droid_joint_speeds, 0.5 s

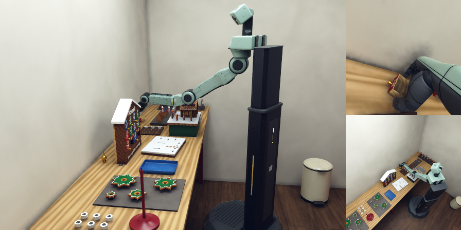R joints -23 50 42 -10 -56 17, 822 300 890, 0 0 -100, 99 16 0, 47, tips 20 11 149, 20 102 150, 8 52 89, -13 48 80. Torso joints 664. Base. Camera -929 1739 1611, 65 -71 -28, -74 -67 -2

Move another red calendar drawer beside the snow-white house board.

[0.00, 0.01, -0.03, 0.00, 0.02, 0.01, 0.68, 0.000, 0.017, 0.000, 0.000, -0.016, 0.000, 0.000, 0.000, 0.000, 0.000, 0.000, 0.000, 0.000, 0.000, 0.000, 0.000]
